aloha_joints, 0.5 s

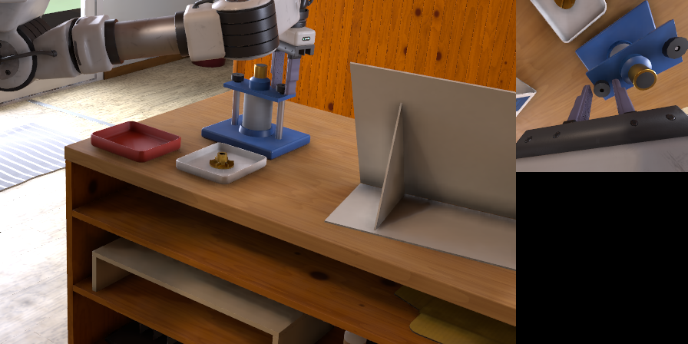R joints 36 101 -85 91 101 -94 48, 776 94 133, -1 0 -100, -13 99 0, 35. Torso joints 583. Base. Camera -37 -1320 608, 44 81 -38, 89 -45 7
[0.637, 1.758, -1.492, 1.587, 1.767, -1.646, 0.831, 0.32, 0.583, 0.000, 0.000, 0.000]

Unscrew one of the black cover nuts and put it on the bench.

[0.640, 1.814, -1.548, 1.582, 1.828, -1.589, 1.970, 0.12, 0.583, 0.000, 0.000, 0.000]
